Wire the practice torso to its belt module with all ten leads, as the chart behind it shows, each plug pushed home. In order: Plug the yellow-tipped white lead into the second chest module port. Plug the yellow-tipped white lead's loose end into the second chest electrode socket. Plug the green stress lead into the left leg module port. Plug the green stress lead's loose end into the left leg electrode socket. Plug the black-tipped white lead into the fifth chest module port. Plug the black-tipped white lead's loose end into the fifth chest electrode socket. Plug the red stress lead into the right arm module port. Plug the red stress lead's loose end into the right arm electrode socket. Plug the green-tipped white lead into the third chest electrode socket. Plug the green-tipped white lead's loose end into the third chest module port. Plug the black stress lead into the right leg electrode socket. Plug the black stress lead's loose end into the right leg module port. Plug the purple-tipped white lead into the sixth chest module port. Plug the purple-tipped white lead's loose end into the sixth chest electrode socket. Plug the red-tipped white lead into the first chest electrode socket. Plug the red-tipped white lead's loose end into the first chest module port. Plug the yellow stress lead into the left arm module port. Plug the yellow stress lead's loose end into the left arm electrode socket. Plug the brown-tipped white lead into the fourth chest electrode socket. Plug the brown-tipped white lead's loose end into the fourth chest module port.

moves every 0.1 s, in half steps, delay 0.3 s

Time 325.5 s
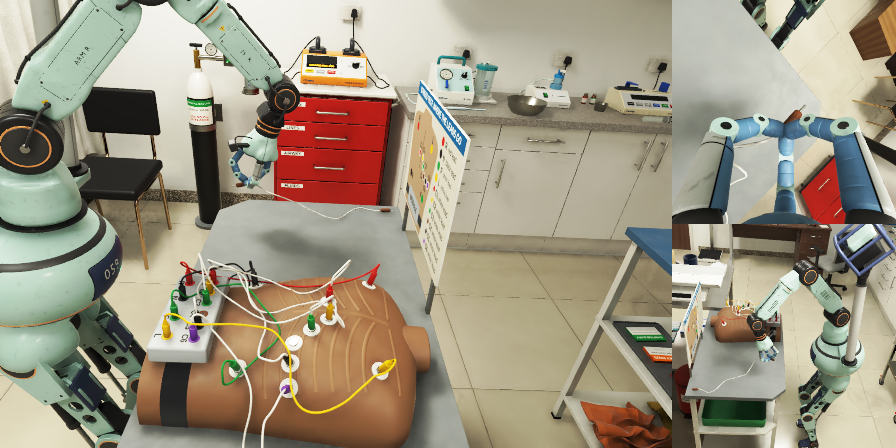C530 R450620505467595500472490596001t500492633i507504630m493507634e411504476

R522470402483528473500
R520474403483528473500
R523476404482528471500
R524476403482530471500
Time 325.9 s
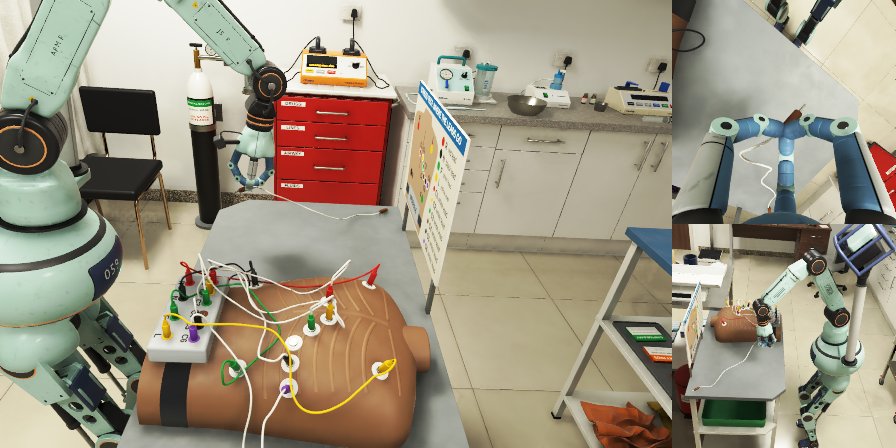C530 R455613484486599495491504599000t500492633i506504630m494507634e401495466

R522478402482532471500
R523480404482530471500
R524480403481530469500
R524482403482530471500
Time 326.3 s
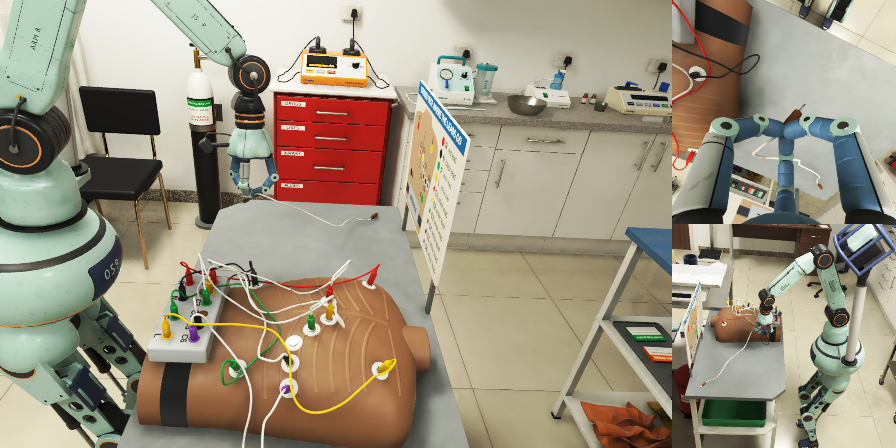C530 R460607463504599485515515598000t500492633i506504630m494507634e392490460

R525482400482530471500
R525484400482528471500
R524484403483528473500
R524486403484526474500
